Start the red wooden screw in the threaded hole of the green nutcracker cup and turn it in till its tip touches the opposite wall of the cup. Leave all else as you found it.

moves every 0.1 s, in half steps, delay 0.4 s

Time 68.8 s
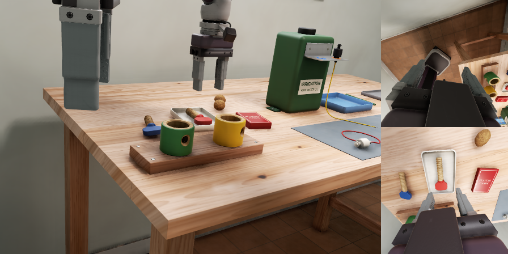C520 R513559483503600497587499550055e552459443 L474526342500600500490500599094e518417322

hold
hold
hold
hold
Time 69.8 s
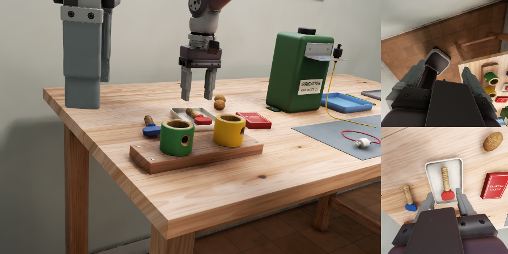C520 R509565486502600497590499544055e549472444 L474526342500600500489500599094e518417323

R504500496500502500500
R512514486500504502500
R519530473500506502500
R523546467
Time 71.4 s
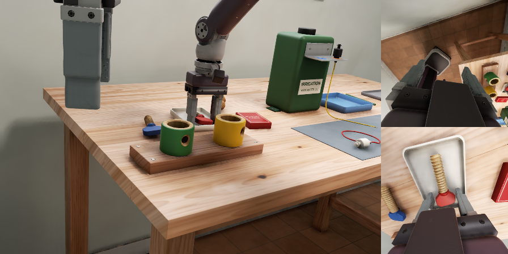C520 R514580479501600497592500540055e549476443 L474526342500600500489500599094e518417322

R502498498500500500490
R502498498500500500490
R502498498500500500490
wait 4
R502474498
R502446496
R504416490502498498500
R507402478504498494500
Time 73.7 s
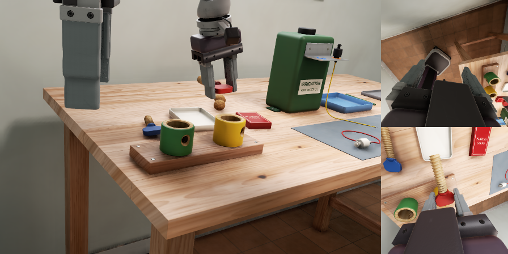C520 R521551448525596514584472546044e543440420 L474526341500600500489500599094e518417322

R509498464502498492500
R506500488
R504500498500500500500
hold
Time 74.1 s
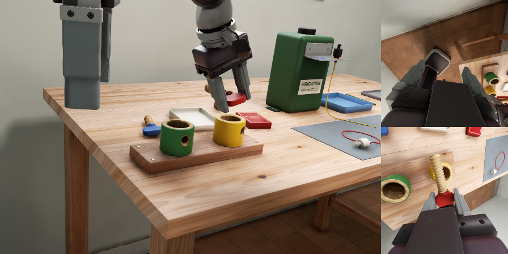C520 R525550428537590523577456547044e539439404 L474526341500600500489500599094e518417323

hold
hold
R499506480
R497514458
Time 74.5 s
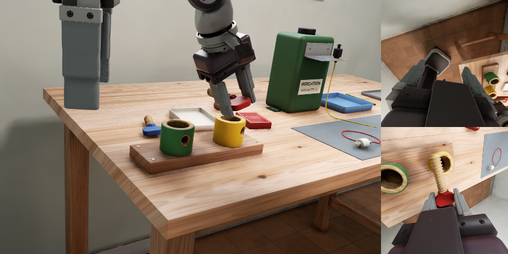C520 R526550423540588525575453547044e538439401 L474526341500600500489500599094e518417322

R496520442
R494522432502500502500
R494524428
R494526430
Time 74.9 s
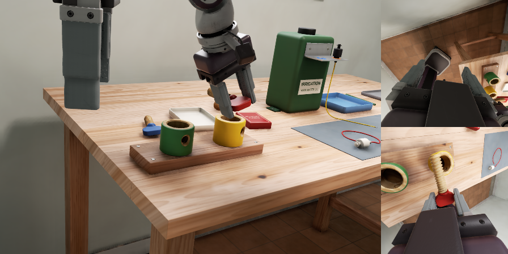C520 R526550422540588525575453547044e538439400 L474526341500600500489500599094e518417322

R490532438
R483540448
R473548461
R469550473
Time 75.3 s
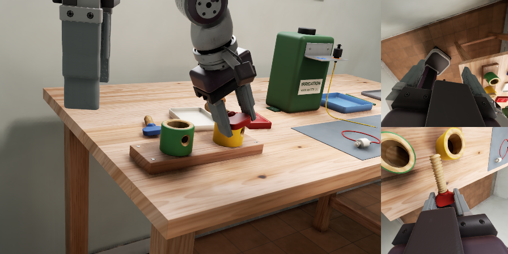C520 R525555408539588527575453546044e535443391 L474526341500600500489500599094e518417322

R472536495
R476520511
R483506519
R491502518
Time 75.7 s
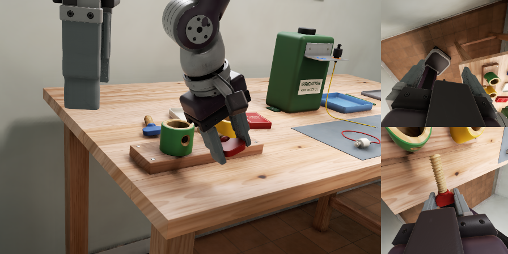C520 R521563397540588527575452546044e532452383 L474526341500600500489500599094e518417322

R492498516
R494498514
R496498508
R494498504502500502500
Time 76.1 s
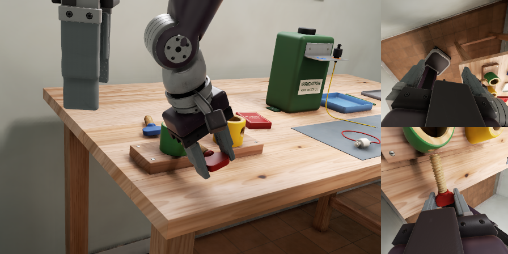C520 R516569398539588526575453546044e530459384 L474526341500600500489500599094e518417322

hold
hold
R494500504492500514500 L502498502
R494500502487500528500
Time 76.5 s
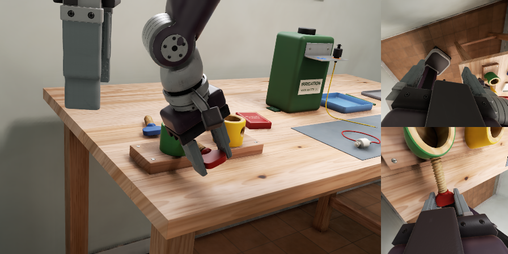C520 R515569400540588526575453546044e529460386 L474526341500600500489500599094e518417322

R494500502483500535500
R494500502483502533500
R496500500481502531500
R496500500481502533500
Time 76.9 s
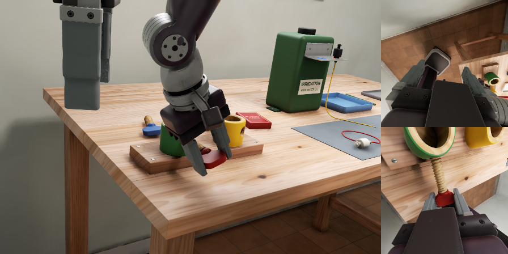C520 R515569400537590524576455547044e530459386 L474526341500600500489500599094e517417323

R496500498481502533500
R496498498485502528500
R500498496491504518500
R504498494498504508500
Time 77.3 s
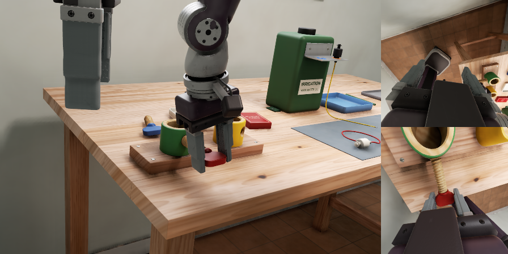C520 R514569399516598511583481552044e534450391 L474526341500600500489500599094e517417323

hold
L502498498
hold
hold
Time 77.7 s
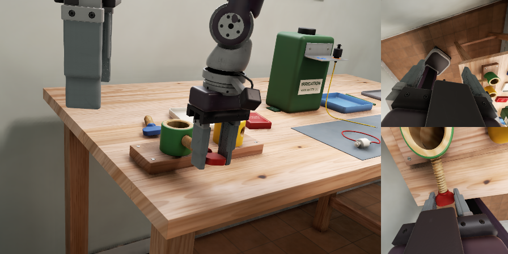C520 R514569399497600499585503553044e537445396 L474526342500600500489500599094e518417322

R506498494500502500510
hold
R504498494
hold
R502490500
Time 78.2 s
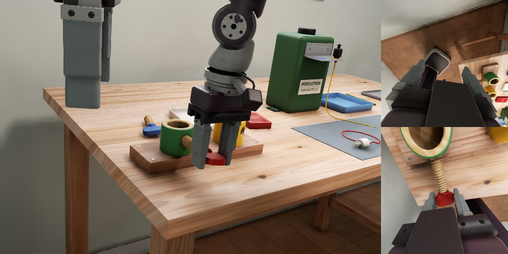C520 R514569399496600500585503553044e537445396 L474526342500600500489500599094e518416322

R502474502
R504462496500500498500 L502498500
R504462488500498494500
R502470486500498494500
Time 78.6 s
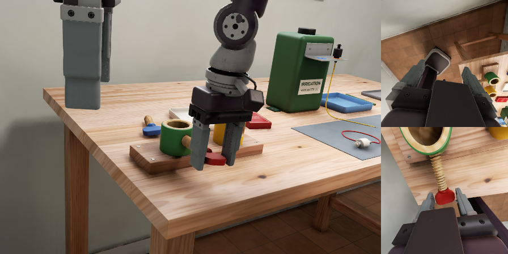C520 R514569398496600500585503552054e538445395 L474525341500600500489500599094e518417322

hold
R502496498500500498500
hold
hold
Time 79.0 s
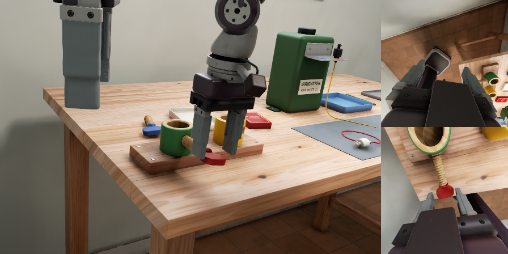C520 R514563397498600500585502553054e539440394 L474526341500600500489500599094e518417322

hold
hold
hold
hold
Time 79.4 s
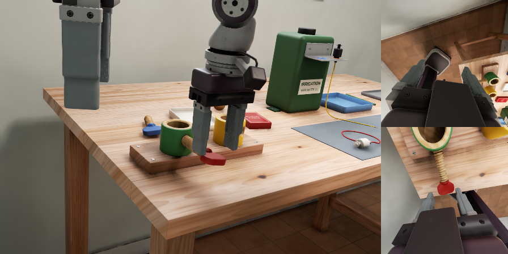C520 R514561396500600500585500553054e540438394 L474526341500600500489500599094e518417322

hold
R502500502
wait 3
R498528496500500500488
R496556494
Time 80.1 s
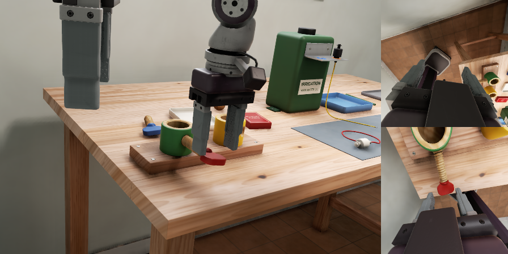C520 R514561396500600500585500553054e540439394 L474526341500600500489500599094e518417322

R496554496
R498528500
R506486506
R518452511 L504498500
R535448519
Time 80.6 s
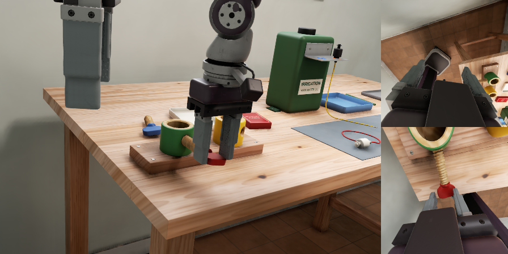C520 R514567396501600500585500553043e537444394 L474525341500600500489500599094e518417322

R547466525
R545496527
R535514521
R508506506
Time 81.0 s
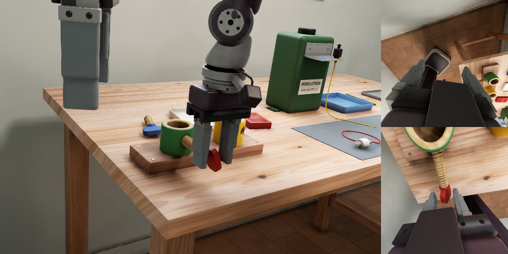C520 R514566397500600500585500553042e538442394 L474526341500600500489500599094e518417322

R480486487
R459482475
R457494471
R465526477
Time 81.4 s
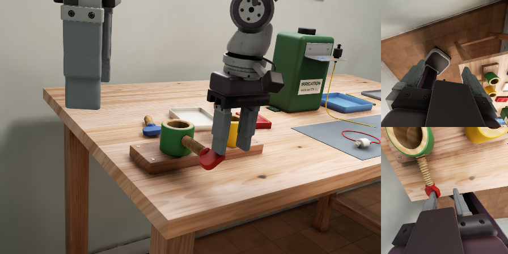C520 R522564402499600500585501553043e541439399 L474526341500600500489500599094e518417322

R480554487
R492550496
R496526500
R508486504
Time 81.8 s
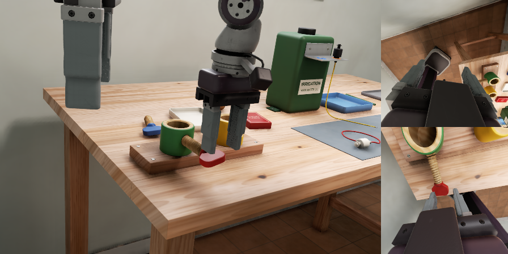C520 R516562398500600500585500553042e540439395 L474526341500600500489500599094e518417323

R518452509
R535448519
R547466527
R545496529
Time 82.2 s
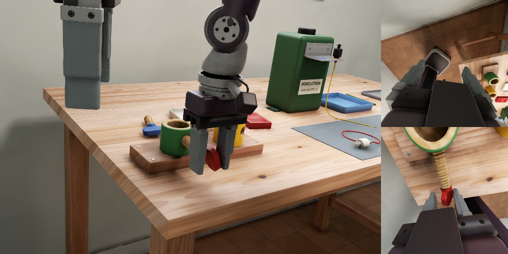C520 R513571397501600500585500553042e536447394 L474526341500600500489500599094e518417323

R535514521
R508506504
R482486487
R459480475
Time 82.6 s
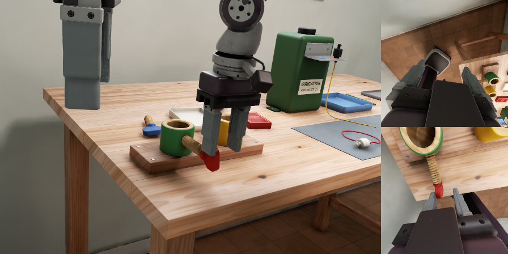C520 R518562400499600500585501553043e541438397 L474526341500600500489500599094e518417322

R455494471
R465526479
R482554489
R492550494
